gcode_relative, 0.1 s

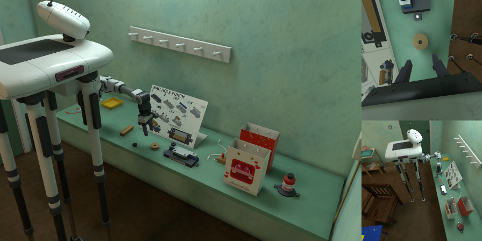R 498 -187 871, 10 -10 -99, -99 -14 -8, 52. Base. Camera -727 -1129 1834, 75 44 -50, 53 -85 4

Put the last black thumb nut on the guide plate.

G91 G1 X-4.8 Y10.6 Z-7.8 A1.5 B1.5 C5.2 S52.2
